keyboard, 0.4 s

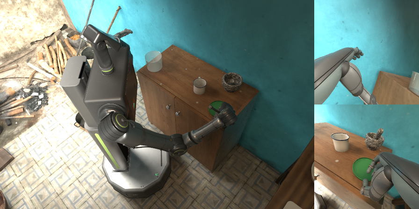R 252 1177 773, -29 93 21, 58 0 82, 11, tips 21 35 128, 21 76 130, 7 52 88, -12 48 78, -25 47 71. L -370 1168 1551, 87 32 -37, -49 52 -71, 114, tips 18 37 133, 25 -146 133, 5 -146 133, -15 -148 130, -35 -143 106. Camera 2018, -8 80 60, 99 10 0

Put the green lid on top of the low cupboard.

R> a9 r56 s54 k3 e3 l4 z5 thumb 0 -3 0 index 0 3 0
